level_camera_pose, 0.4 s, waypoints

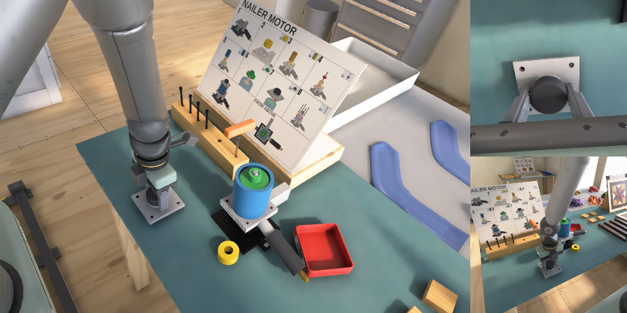R -122 623 473, 0 100 0, 62 0 -78, 49. Camera 1474, 7 71 70, 100 -9 0
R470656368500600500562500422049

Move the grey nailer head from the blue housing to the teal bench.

R470657368500600500562500422072
